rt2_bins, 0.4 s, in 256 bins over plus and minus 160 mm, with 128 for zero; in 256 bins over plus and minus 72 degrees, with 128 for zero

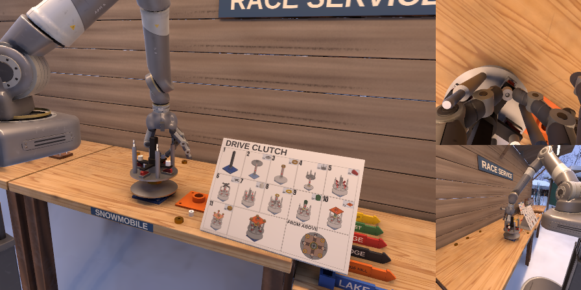R 534 -29 157, 18 11 -98, 67 -74 4, 12, tips 0 -20 175, 30 97 175, 0 15 178, -30 97 175. Base. Camera -293 -740 496, 84 48 -27, 50 -86 5

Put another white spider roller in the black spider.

0 128 128 127 128 128 128 233 128 123 129 128 128 128 128 134 130 128 128 128 128 128 128
